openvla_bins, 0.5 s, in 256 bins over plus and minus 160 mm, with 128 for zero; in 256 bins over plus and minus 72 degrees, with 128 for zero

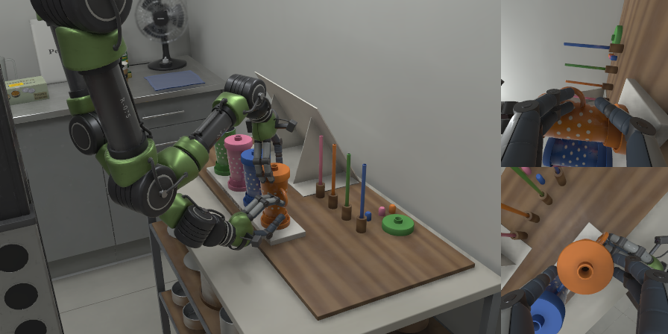R 57 4 1416, 19 91 37, -36 42 -83, 77, tips 0 -47 145, 12 48 147, -12 47 147. L 68 108 1398, 82 -39 42, 15 86 49, 30, tips 0 24 146, 12 -23 146, -12 -23 147. Base. Camera 1698, -4 -90 -43

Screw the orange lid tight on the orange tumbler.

128 130 128 125 54 93 184 128 122 128 128 132 128 128 133 128 128 128 128 128 128 128 60 128 128 128 128 128 129 128 128 128 128 128 128
